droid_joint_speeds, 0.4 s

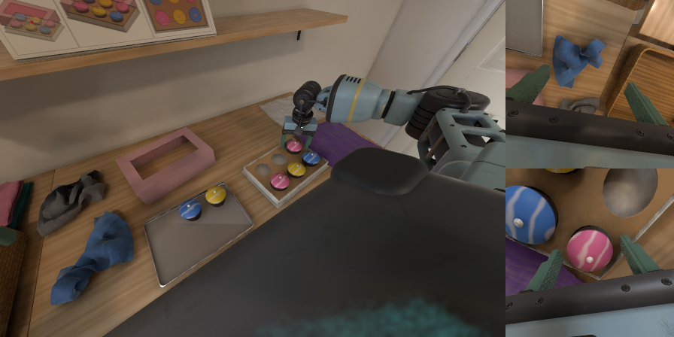R joints 95 72 -85 94 -95 81 -118, 465 -476 46, 0 0 -100, 65 76 0, 84. L joints 126 57 -87 114 105 -101 60, 422 270 256, 0 0 -100, -1 100 0, 110. Torso joints 459. Base. Head -35 50. Camera 144 -44 511, 53 -37 -77, -57 -82 0

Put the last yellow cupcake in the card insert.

[0.09, 0.03, 0.07, 0.04, 0.04, 0.15, 0.01, 0.23, 0.00, 0.00, 0.00, 0.00, 0.00, 0.00, 0.00, 0.00, 0.000, 0.000, 0.000, 0.000, 0.00, 0.00]
